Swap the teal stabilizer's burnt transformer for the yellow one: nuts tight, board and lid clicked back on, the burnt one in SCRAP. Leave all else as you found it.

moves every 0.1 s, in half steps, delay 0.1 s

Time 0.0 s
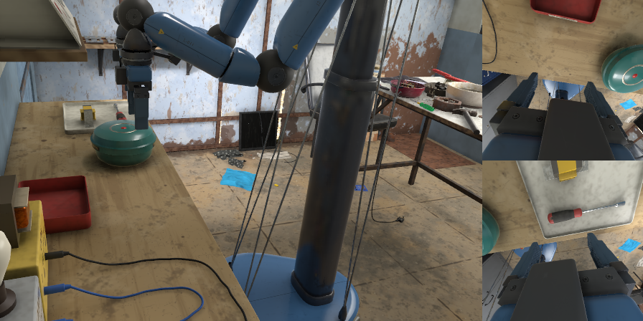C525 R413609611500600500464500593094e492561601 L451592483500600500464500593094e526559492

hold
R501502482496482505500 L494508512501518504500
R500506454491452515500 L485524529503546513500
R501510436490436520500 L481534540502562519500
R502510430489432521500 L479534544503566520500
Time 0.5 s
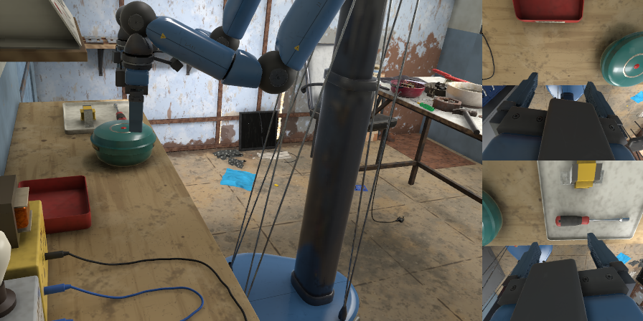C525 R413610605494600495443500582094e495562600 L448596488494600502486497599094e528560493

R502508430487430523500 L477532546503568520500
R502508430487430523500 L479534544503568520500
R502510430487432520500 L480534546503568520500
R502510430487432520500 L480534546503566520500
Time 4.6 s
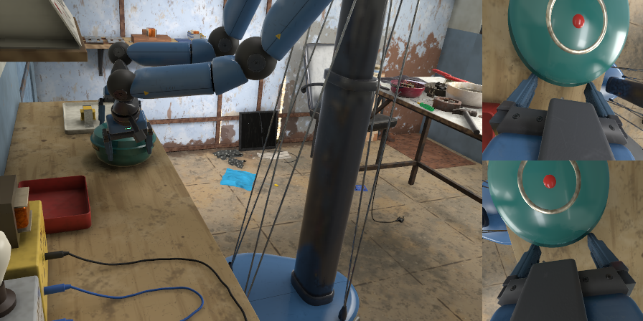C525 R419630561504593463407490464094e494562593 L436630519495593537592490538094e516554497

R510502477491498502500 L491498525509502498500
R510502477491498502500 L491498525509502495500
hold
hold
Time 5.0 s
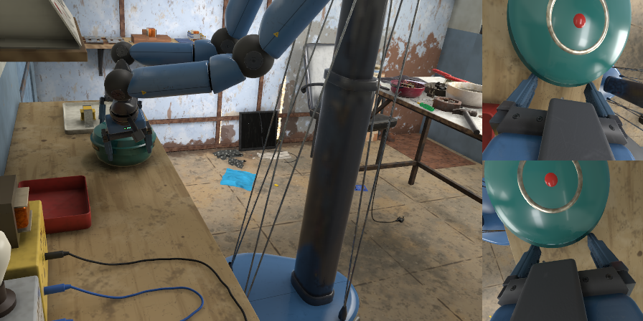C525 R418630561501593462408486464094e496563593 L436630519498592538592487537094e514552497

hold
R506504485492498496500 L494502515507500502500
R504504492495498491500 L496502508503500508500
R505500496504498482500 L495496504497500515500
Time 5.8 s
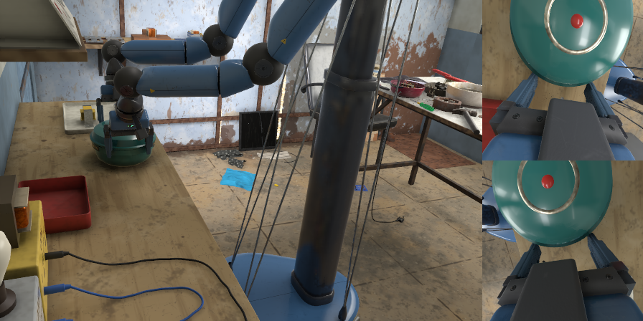C525 R419629561512594467407499463094e490560592 L436629519488594532593500537094e521557498

R503486498 L498484504
R500480497 L498478504
R502476496 L498474504
R502482496 L498482504
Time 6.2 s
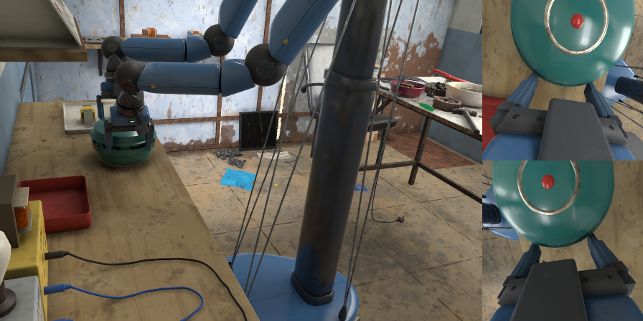C525 R419626561513594469407500463094e490560591 L436626519487594531593500537094e522557498

R503494498
hold
hold
R513486467508500504500 L511482471491500495500
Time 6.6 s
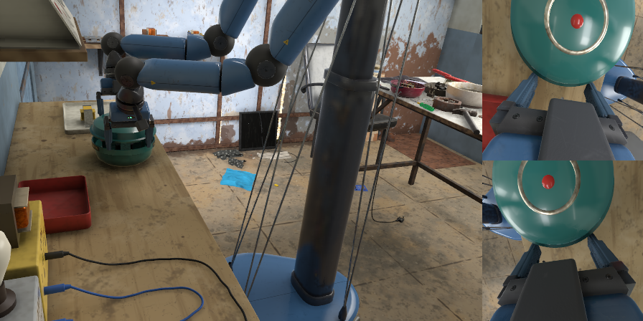C525 R419624561513594469407500463094e490560591 L436624519487594531593500537094e522557498

R525472435519500508500 L523470439481500492500
R533478422525500509500 L531476426475500491500
R536490419525500509500 L532488424477500493500
R535496417 L530498424486500495500
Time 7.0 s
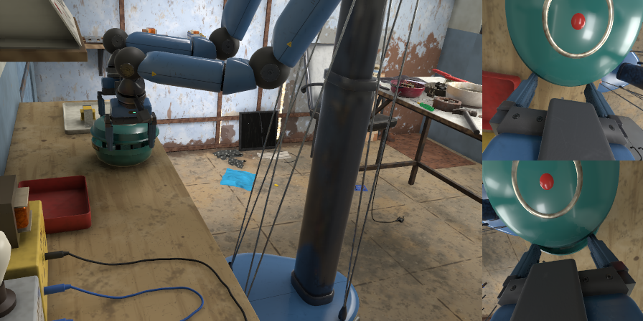C525 R424620549507598484407500463094e495562587 L441620506493598517593500537094e524558496

R532500417503500500500 L528502425
R532502417 L528500425
R534502416 L531500426
R534500416 L530500424
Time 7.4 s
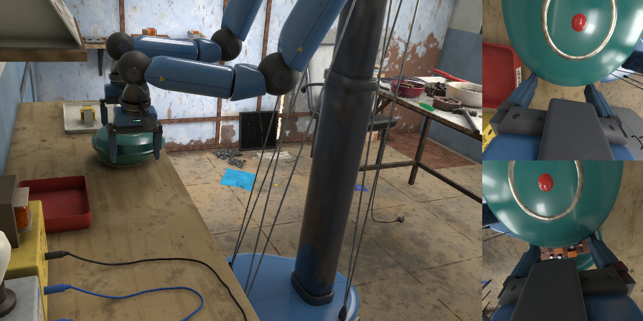C525 R431620531505599488407501464094e496561580 L448620488495599513593500537094e529561492

R534502416 L531502426
R533506419 L529506427
R531512423 L527514431
R525530435 L523530444499500498500
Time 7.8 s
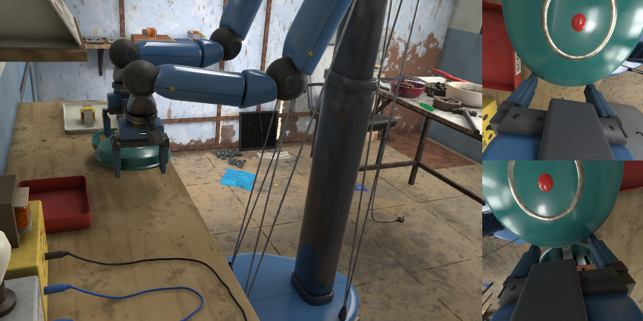C525 R438621514505599488407501464094e496559573 L454621472495599513593500537094e534562488

R519548450501498502500 L517548457
R513560467506498505500 L510562474492500496500
R507564482512500506500 L504566489485500494500
R503560490512500506500 L502560499484500495500
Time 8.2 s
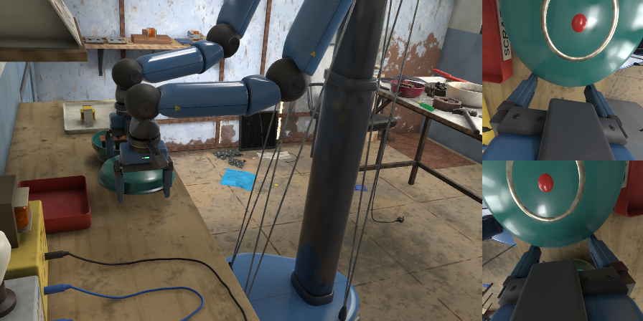C525 R441633506503600493407501463094e494556566 L458633463497600508593500537094e534562485

R502550493509498505500 L500548503488500497500
R504532495505498504500 L498534504
R502518496 L496520505498500501500
hold
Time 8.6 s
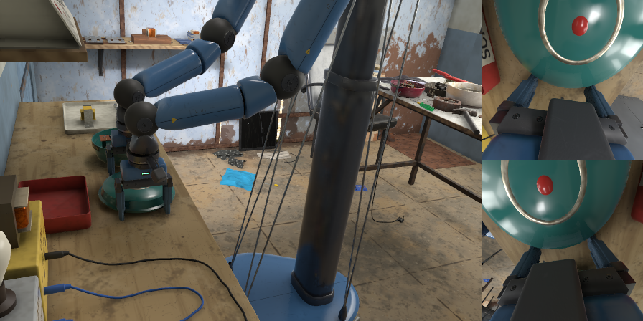C525 R441643506500600501407500463094e491552559 L458643462500600500593500537094e531561486

R504502495 L498500504
hold
hold
R498496507 L502496493
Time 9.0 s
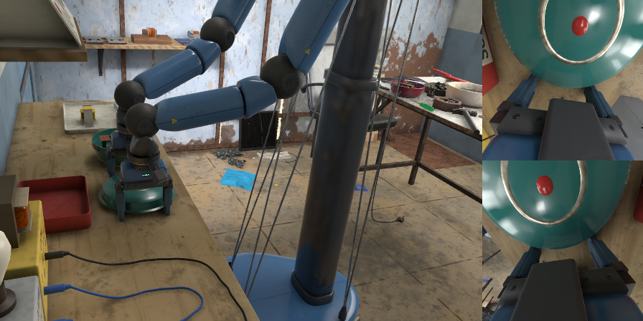C525 R441643506500600500407500463094e490552559 L458643462500600499593500538094e531561486

R492492516 L505494484
R494494515 L506494485
R499498506
hold
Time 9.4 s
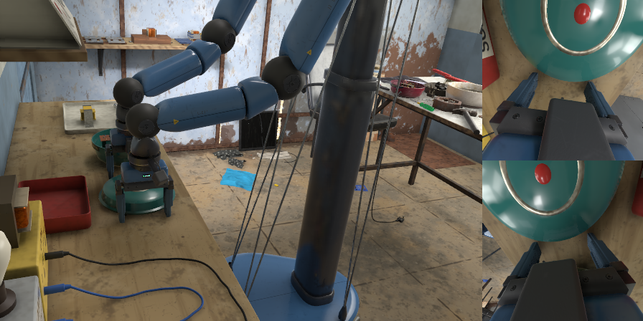C525 R440642508500600500407500463094e491553561 L459642460499600500593501537094e532561485

hold
R498452501499500498500 L500454497503500500500
R498408504496504498500 L500410500506500501500
R497406515496516498500 L493406518510500503500
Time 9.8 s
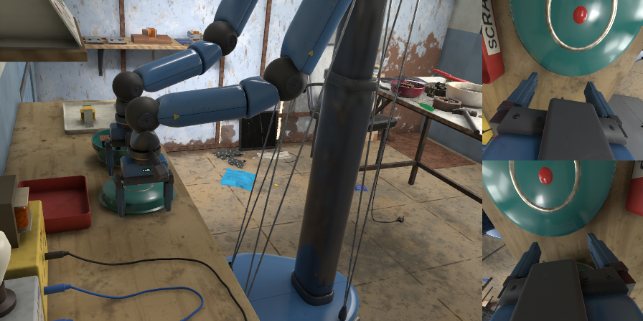C525 R439635508501600499407500463094e493554563 L459635459499600502593500538094e533561485

R492426526497530500500 L486424541515500506500
R485450537499550498500 L472448572523502510500
R481470547502568499500 L461468596529502511500
R478480550502574499500 L457478604531500511500
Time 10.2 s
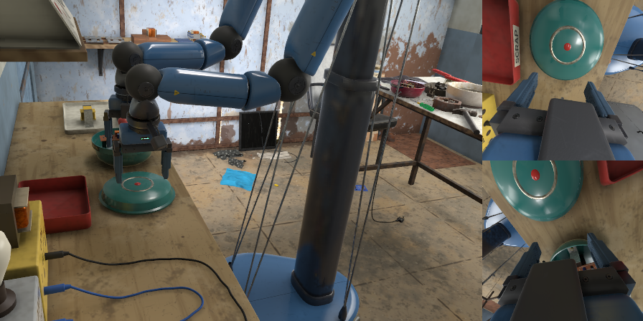C525 R438621514500600497400500492094e496558569 L455621471493599515593501537094e535562486

R479484552503574498462 L456482607531500511500
R479486552503574498500 L458488609533500513500
R480488553502576499500 L458492609533500513500
R482492555503576500500 L459500607533500513500
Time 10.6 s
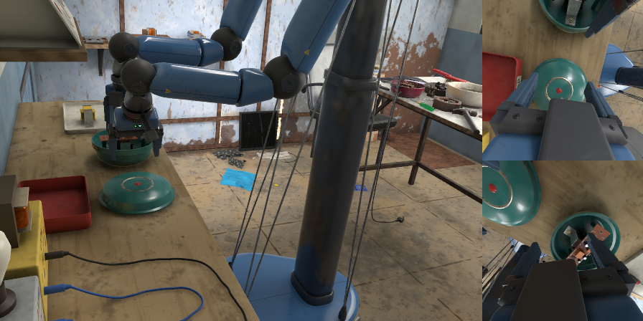C525 R433618526500600498412501548094e496560574 L445618495485591538593500537094e532562489

R480494553503574500500 L458504606531498514500
R478496553502574499500 L456508607531498514500
R481498550502570499500 L460508599530500512500
R489498531502542499500 L475504560519500508500
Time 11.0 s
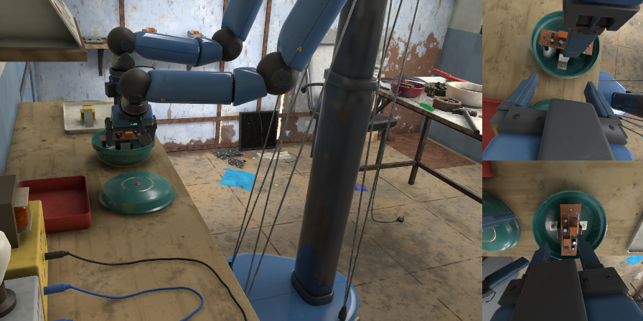C525 R428616538500600499453501588056e497561579 L436619519477578558593500537094e529560492

L492500519
R502498499501502502500
hold
hold
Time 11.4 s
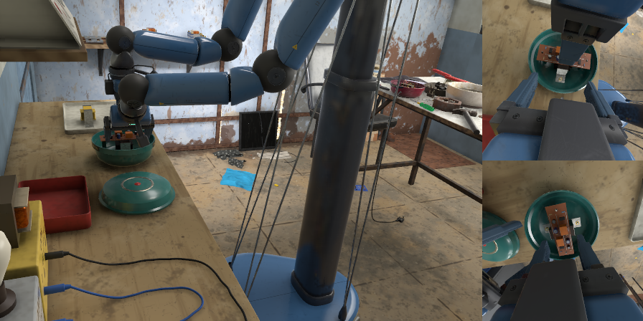C525 R427616540500600500464500593056e497561580 L434619524475574562593500537094e527559493

R499500498
hold
hold
hold
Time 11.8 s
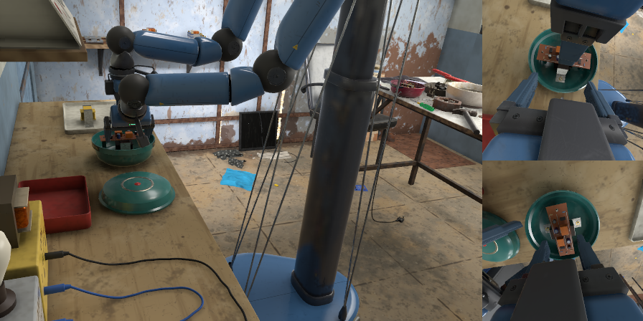C525 R427616540500600500464500593056e497561580 L434619523475574562593500537094e527559493

hold
R500518500499498498500 L501526502
R500538500 L500552503
R498542501500498500500 L497546502
R498538501 L497530500500502500500
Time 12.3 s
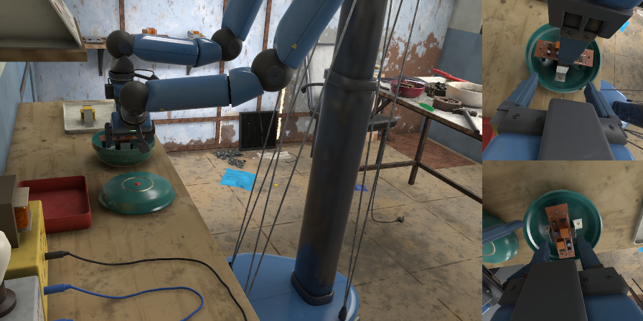C525 R427620540500600500463500593056e496561580 L434625524475574562593500537094e525559493

R500530500 L503524500
R497526500 L501522502499500498500
R494516499
R496506501
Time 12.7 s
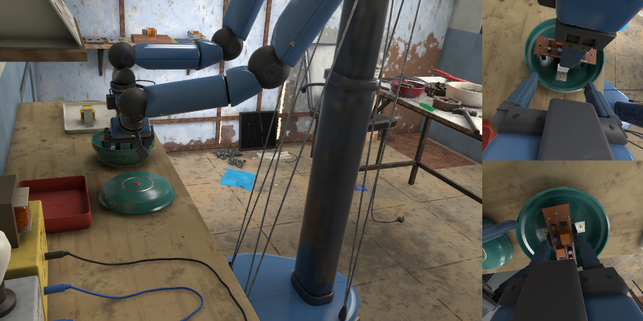C525 R428627540500600500463500593056e496561580 L434626523475573563593500536094e523557493

hold
R497502500500500500460
R497502500500500500460 L501520504
R496502501500500497460
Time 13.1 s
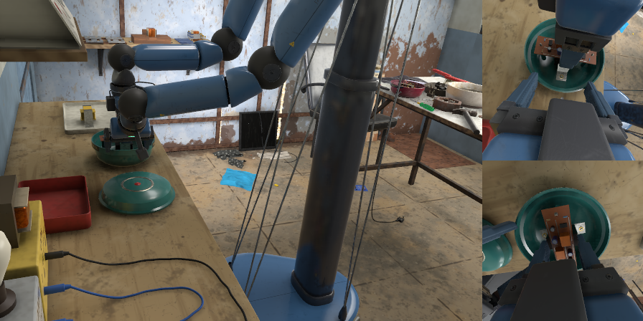C525 R428628540500600500463500593056e496561580 L434626523475573563593500537094e523558493

hold
R496502501500500500500
R497502500500500500460
R497502500500500500490
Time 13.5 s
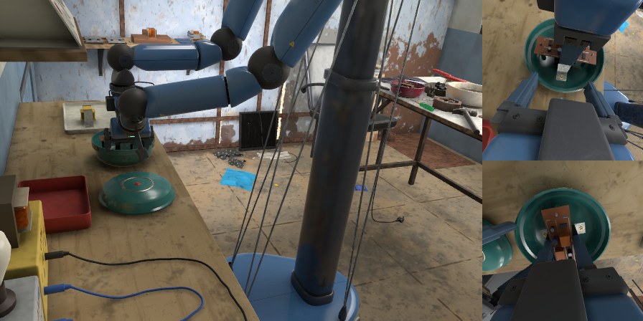C525 R428628540500600500463500593042e496561580 L434627523475573563593500537094e523558493

R497502500500500500490
R497502500500500500490
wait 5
R497498500
R497494500
R497490500
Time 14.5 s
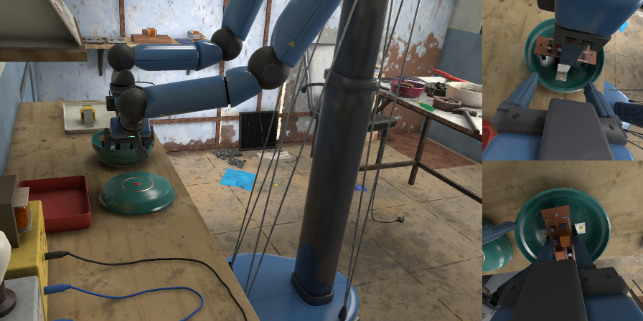C525 R428628540500600500463500593042e496561580 L434627523475573563593500536094e523558493

R497484500
R496488501
R494492499
R494496499
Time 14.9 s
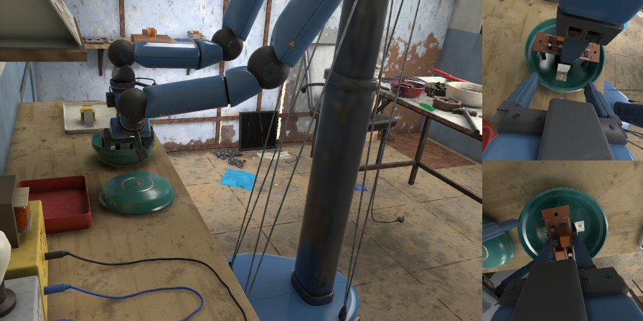C525 R428625540500600500463500593042e496561580 L434627523475573563593500536094e523557493

hold
hold
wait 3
R493504501
hold
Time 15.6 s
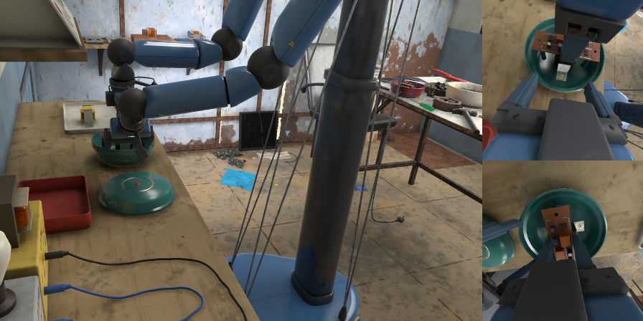C525 R427624540500600500463500593042e496561580 L434627523475573563593500536094e523558493

hold
hold
R484496525 L510480490
R468490553 L524442476
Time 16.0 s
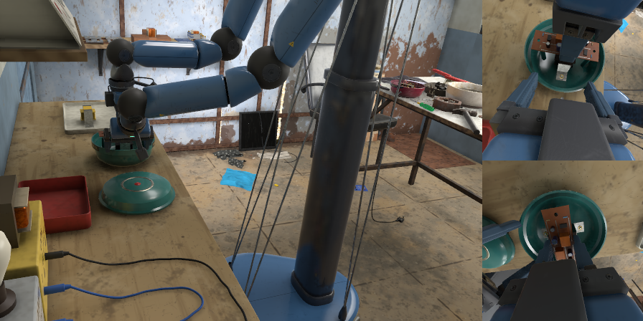C525 R427624541500600500463500593042e496561580 L434626523476574563593500536094e523558493

R456492574 L543428467501500502500
R453498587 L572442462504500502500
R453500592 L589450461507500502500
R451504591 L586458464507500502500
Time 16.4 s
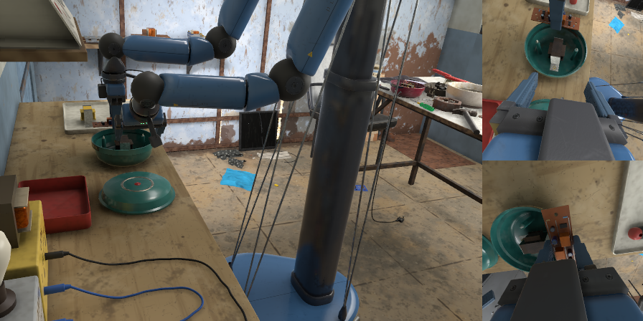C525 R417624558501600499463501593042e492561584 L445613515475572564593500537094e537563492

R459522575 L551476478
R469546554 L517492492
R479576529
R492592509
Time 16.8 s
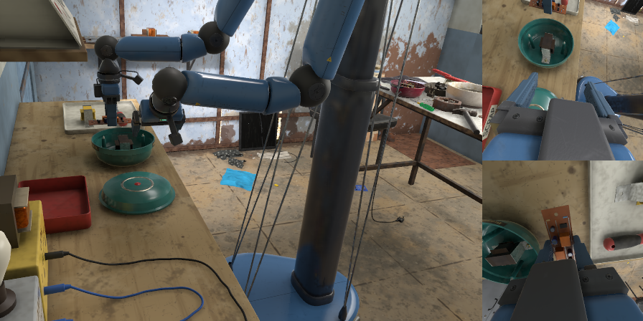C525 R409631573501600500463501593042e486558588 L455609511474571566593500537094e548566492

R500566500
R503532498
R503510498
R502502499
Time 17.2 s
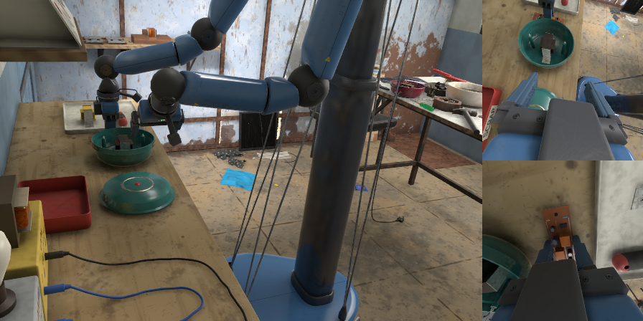C525 R408643573500600500463500593042e481556588 L455609511474571566593500537094e547566492

hold
hold
hold
hold
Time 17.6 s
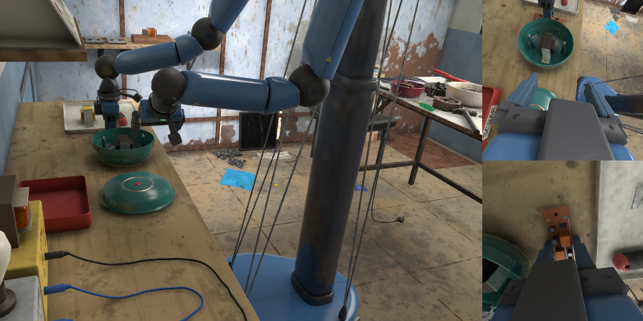C525 R408643573500600500463500593042e481556588 L455609511474571566593500537094e548566492

R500500500
hold
hold
hold
R500500500500500500515
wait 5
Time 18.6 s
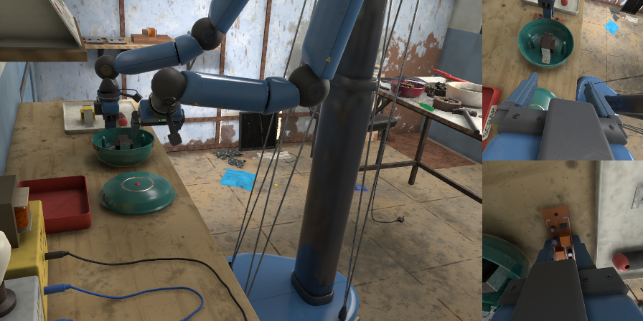C525 R408643573500600500463500593046e481556588 L455609511474571566593500537094e548566492

hold
hold
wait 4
R503498500
R504498499
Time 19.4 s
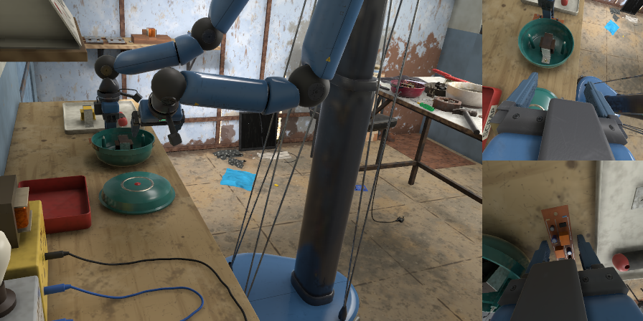C525 R408643573500600500463500593057e481556588 L455609511474571566593500537094e548566492

hold
hold
hold
R501458507
R499422518500492500500
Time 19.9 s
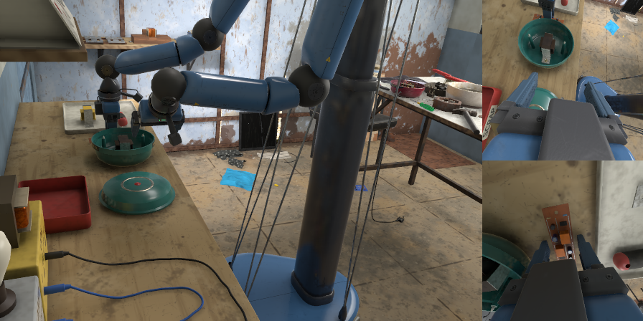C525 R409643573500600500463500593057e482556588 L455609511474571566593500537094e548566492

R495434546500458500500
R492464577500422500500
R489480594500408500500
R489488600500406500500
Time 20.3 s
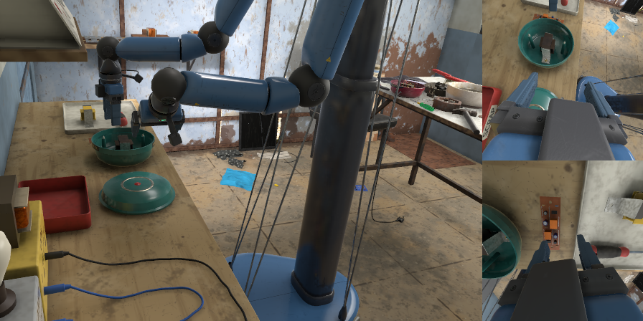C525 R408630583500600500436500577057e486558592 L455609511474571566593500537094e547566492

R489490600502406499500
R487490598503406500500
R487490601501406502500
R488488603500404500500
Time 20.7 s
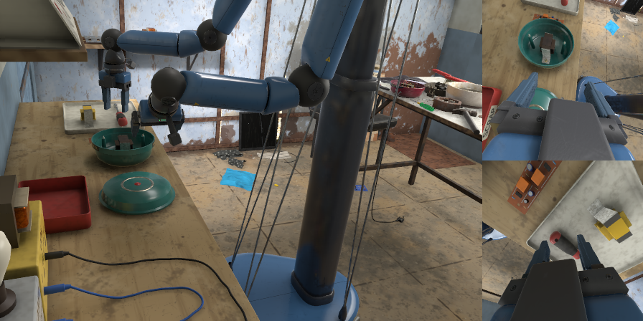C525 R405628605500600500401500515057e484558600 L455609511474571566593500537094e548566492

R491490583500422500500
R495496542501460502500
hold
R500498497
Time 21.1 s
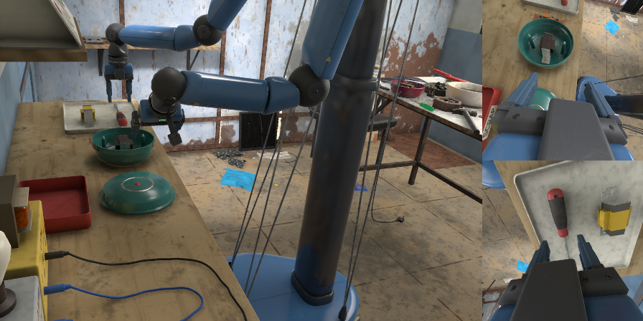C525 R403626622500600500407500463057e480555606 L455609511474571566593500537094e548566492

hold
R500510500500498500500
R500536503500494500500
R499552506500494500500
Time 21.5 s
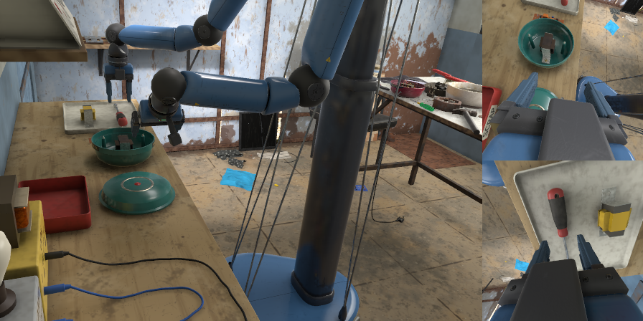C525 R403627622500600500408500462057e480555606 L455609511474571566593500537094e548566492

R499552506500494500500
R500544503
R500536500
R500526500
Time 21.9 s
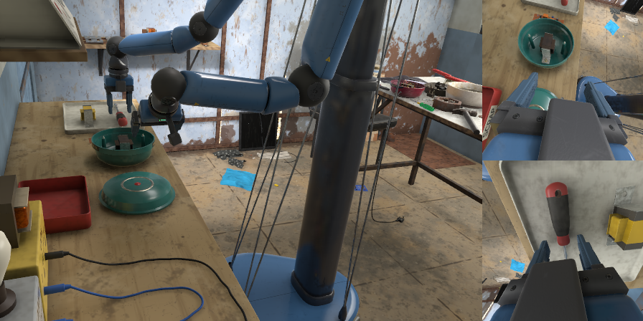C525 R403638623500600500409500458057e477553607 L455609511474571566593500537094e548566492

R500512500
hold
hold
R500498500500500500460
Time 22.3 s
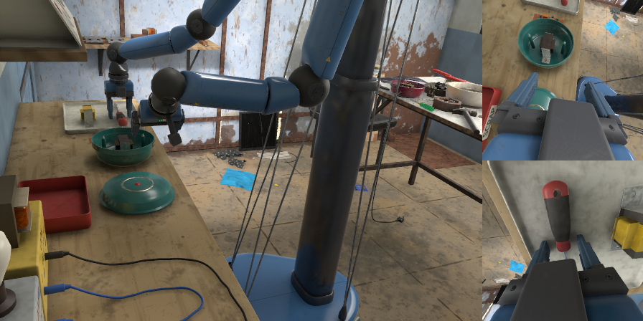C525 R403642623500600500409500458057e475552607 L455609511474571566593500537094e548566492

R500498500500500500460
R500500500500500500460
hold
R500498500500500500460
R500498500500500500470
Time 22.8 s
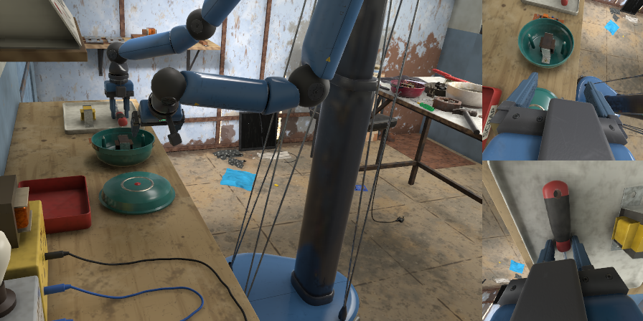C525 R403642623500600500409500458030e475552607 L455609511474571566593500537094e548566492

hold
hold
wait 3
R501472502
R501446502
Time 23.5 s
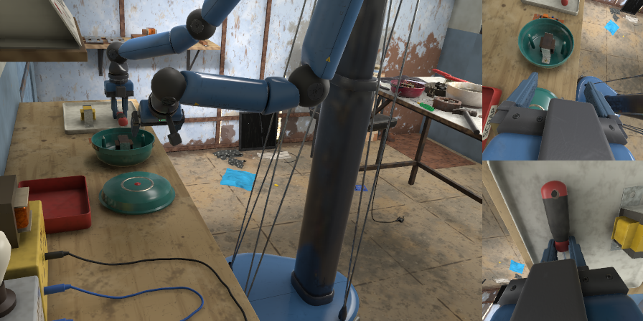C525 R403641623500600500409500458026e475552607 L455609511474571566593500537094e548566492

R502438499
R502440499
R500462500
hold
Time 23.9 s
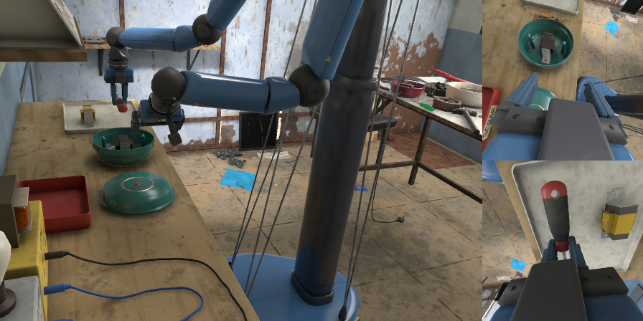C525 R403628623499600500409500458026e480555606 L455609511474571566593500537094e547566492

R500500500
hold
hold
B496495500
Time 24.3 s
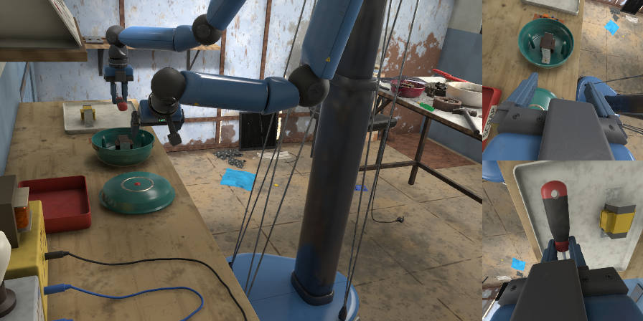C525 R403628623500600500409500458026e480555606 L455609511474571566593500537094e548566492

B489486501
B482478502
B479475502
B481477502
